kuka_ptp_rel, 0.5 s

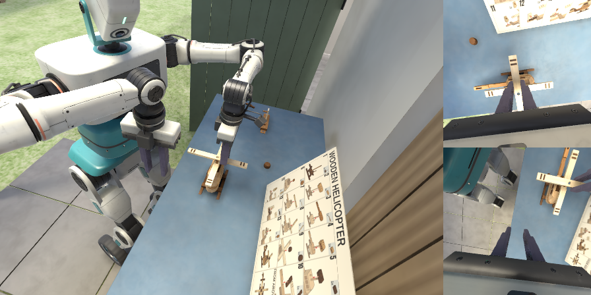R joints 121 38 -98 120 -63 87 -32, 339 -119 209, -1 1 -100, 92 38 0, 34. L joints 99 29 -90 102 99 -92 -88, 433 95 141, 0 0 -100, 33 -94 0, 19. Torso joints 336. Base. Camera 691 -408 733, -35 63 -69, 82 57 11

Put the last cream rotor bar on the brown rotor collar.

L: PTP_REL {A1 -1.02, A2 -0.08, A3 -0.53, A4 0.13, A5 -1.09, A6 0.84, A7 0.11}
L: GRIP(0.5)
